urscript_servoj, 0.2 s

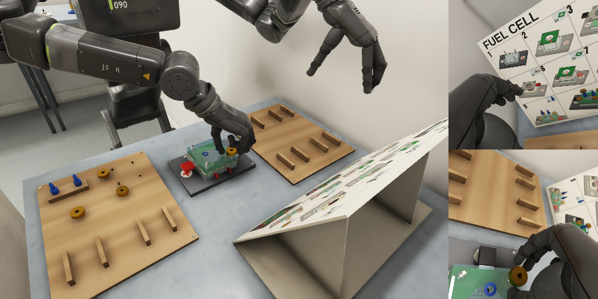R joints 83 19 -101 79 89 -39 -6, 518 35 60, 0 0 -100, 43 90 0, 28, tips 15 25 124, 24 68 126, 7 68 126, -10 40 66, -21 40 59. L joints 66 23 -36 82 24 -100 43, 618 225 235, 0 -1 -100, -94 -33 0, 96, tips 15 12 123, 21 -106 124, 4 -106 125, -13 -107 122, -28 -105 102. Torso joints 357. Base. Camera 889 -249 446, -63 45 -64, 56 83 3
servoj([1.4423, 0.3364, -1.7604, 1.3751, 1.5535, -0.6721, -0.1069]) # right
rq_move(181) # right
set_thumb([0.015, 0.025, 0.124]) # right
set_index([0.024, 0.068, 0.126]) # right
set_middle([0.007, 0.068, 0.126]) # right
set_ring([-0.010, 0.040, 0.066]) # right
set_little([-0.021, 0.040, 0.059]) # right
servoj([1.1453, 0.3997, -0.6273, 1.4246, 0.4265, -1.7507, 0.7563]) # left
rq_move(0) # left
set_thumb([0.015, 0.012, 0.123]) # left
set_index([0.021, -0.106, 0.124]) # left
set_middle([0.004, -0.106, 0.125]) # left
set_ring([-0.013, -0.107, 0.122]) # left
set_little([-0.028, -0.105, 0.102]) # left
set_torso([0.357])
set_base([0.000, 0.000, 0.0000])

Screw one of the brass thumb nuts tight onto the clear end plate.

servoj([1.3581, 0.2924, -1.6004, 1.2075, 1.8027, -0.8706, -0.6885]) # right
set_thumb([0.015, 0.025, 0.125]) # right
set_middle([0.006, 0.068, 0.125]) # right
set_little([-0.021, 0.039, 0.059]) # right
servoj([1.1487, 0.3995, -0.6266, 1.4241, 0.4275, -1.7533, 0.7552]) # left
set_ring([-0.013, -0.106, 0.122]) # left
set_torso([0.356])
set_base([0.000, 0.000, -0.0003])
